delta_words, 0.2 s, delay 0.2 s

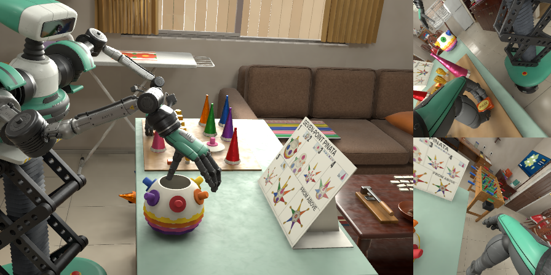R 1 527 1023, 1 100 0, 97 -1 -23, 96, tips 15 -12 123, 21 106 124, 4 106 125, -13 107 122, -28 104 102. L -201 778 1947, -1 100 0, -1 0 100, 21, tips 14 -25 124, 24 -62 126, 6 -61 125, -10 -41 60, -21 -40 54. Base. Camera 801, 3 37 93, 100 -7 0

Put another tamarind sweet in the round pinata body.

R right 0t500500500i500500500m500500500r500500500l500500500 L left 2 up 36 near 7 close 15t502484496i499508498m500507497r500499497l500499498 B500500500
